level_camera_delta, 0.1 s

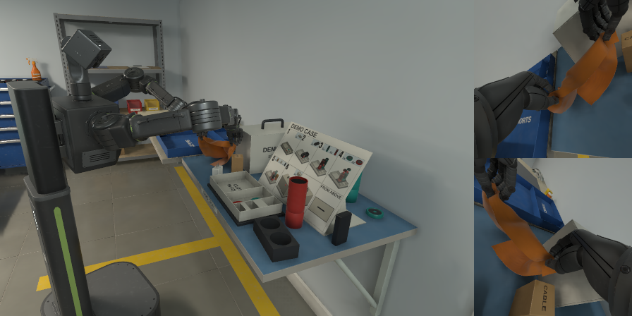R -10 423 1291, 3 98 17, 20 -18 96, 0, tips 14 37 104, 17 50 104, 4 44 106, -11 42 103, -23 43 92. L -164 424 1356, 9 99 9, -67 13 -73, 0, tips 14 -45 103, 19 -57 105, 3 -49 105, -11 -48 102, -23 -49 92. Base. Camera 1357, 1 36 93, 100 -3 0

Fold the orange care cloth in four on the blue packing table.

R493458500500506499500t501518491i500492497m500493496r500500500l500500500 L491458501499502497500t500486492i499511497m500506497r500499500l500500500
